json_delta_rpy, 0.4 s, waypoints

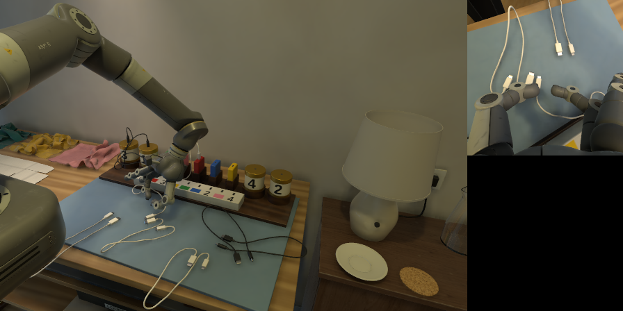R 554 82 68, -41 35 -84, 47 87 13, 19, tips 0 -22 158, 30 124 158, 0 21 160, -30 125 157. Base. Camera -74 -423 627, 84 30 -45, 35 -93 4

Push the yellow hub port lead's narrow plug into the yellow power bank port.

{"arm": {"position": {"x": 5.1, "y": -11.3, "z": -31.3}, "rotation": {"roll": -1.2, "pitch": 0.4, "yaw": 4.0}, "thumb": {"thumb_x": 0.0, "thumb_y": 0.1, "thumb_z": -0.1}, "index": {"index_x": 0.0, "index_y": 0.7, "index_z": -0.4}, "middle": {"middle_x": 0.0, "middle_y": -0.1, "middle_z": 0.1}, "ring": {"ring_x": 0.0, "ring_y": -0.2, "ring_z": 0.2}}}
